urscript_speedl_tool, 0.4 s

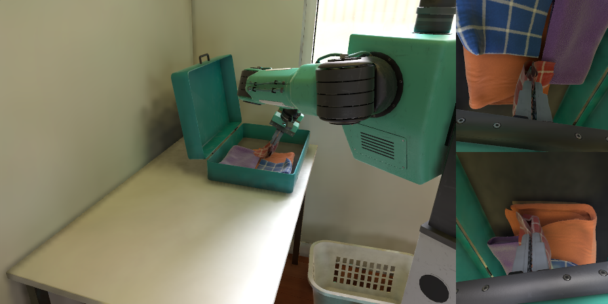R 239 544 1494, -44 90 3, 84 42 -34, 3. L 200 545 1383, -37 90 23, -87 -42 25, 3. Base. Camera 1443, 0 40 92, 100 -1 0

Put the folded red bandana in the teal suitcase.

speedl(in_tool([0.006, 0.073, 0.016, 0.11, 0.00, 0.00]), a=5) # right
rq_move(246) # right
speedl(in_tool([0.006, -0.073, 0.014, -0.13, 0.01, 0.02]), a=5) # left
rq_move(244) # left
set_base([0.000, 0.000, 0.000])
